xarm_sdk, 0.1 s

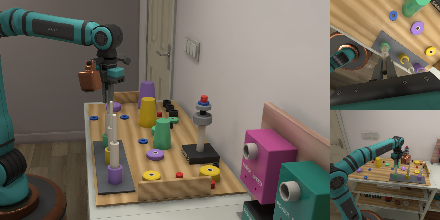R 578 -22 1023, 0 0 -100, 98 -21 0, 11. Base. Camera 1163 -1150 1436, -29 90 -33, 95 32 4
arm.set_servo_cartesian([578.4, -21.6, 1023.2, -179.8, 0.1, 78.0])
arm.set_gripper_position(86)
base.move(0.0, 0.0, 0.0)

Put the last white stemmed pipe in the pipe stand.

arm.set_servo_cartesian([578.4, -21.7, 1023.2, -179.8, 0.1, 78.1])
arm.set_gripper_position(218)
base.move(-0.1, 0.2, 0.0)
